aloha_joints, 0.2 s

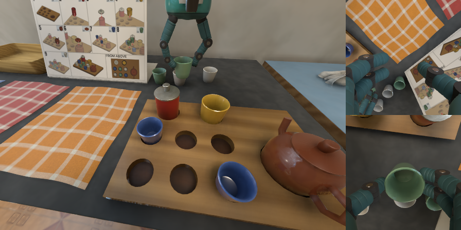R joints 87 19 -61 69 76 -95 -37, 506 31 916, 0 1 -100, -19 98 1, 42, tips 0 -29 145, 12 29 146, -12 30 146. L joints 83 77 -50 108 -79 104 99, 424 282 1080, 1 0 -100, 69 72 1, 38, tips 0 28 146, 12 -27 147, -12 -27 147. Torso joints 479. Base. Head 9 46. Camera 188 12 1035, 69 10 -72, 15 -99 0
[1.450, 1.340, -0.872, 1.891, -1.372, 1.813, 1.727, 0.30, 0.000, 0.028, 0.146, 0.012, -0.027, 0.147, -0.012, -0.027, 0.147, 1.511, 0.336, -1.073, 1.196, 1.318, -1.658, -0.650, 0.33, 0.000, -0.029, 0.145, 0.012, 0.029, 0.146, -0.012, 0.030, 0.146, 0.479, 0.000, 0.000, 0.000, 0.151, 0.798]

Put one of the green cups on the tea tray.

[1.448, 1.339, -0.874, 1.891, -1.373, 1.812, 1.727, 0.30, 0.000, 0.028, 0.146, 0.012, -0.028, 0.147, -0.012, -0.027, 0.147, 1.541, 0.368, -1.053, 1.259, 1.357, -1.704, -0.653, 0.21, 0.000, -0.019, 0.143, 0.012, 0.020, 0.145, -0.012, 0.021, 0.145, 0.480, 0.000, 0.000, 0.000, 0.151, 0.798]
